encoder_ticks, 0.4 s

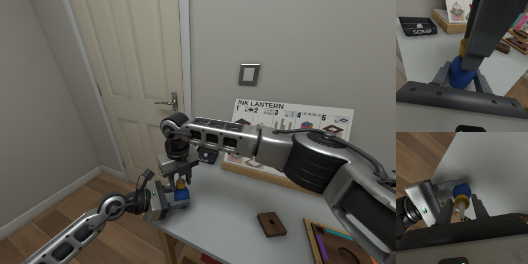R joints 91 -10 -89 67 -90 91 -142, 427 123 105, 0 0 -100, 62 -78 0, 43. L joints -2 40 -15 120 -108 41 -35, 429 121 45, 55 -74 -38, -80 -60 0, 53. Torso joints 333. Base. Camera 130 15 456, 88 15 -46, 17 -99 0
3079,1937,1030,2809,1026,3079,434,43,2029,2501,1877,3418,815,2519,1650,53,333,0,0,2048

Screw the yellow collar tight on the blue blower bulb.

3079,1937,1030,2809,1026,3079,444,21,2029,2501,1877,3418,815,2519,1650,43,333,0,0,2048
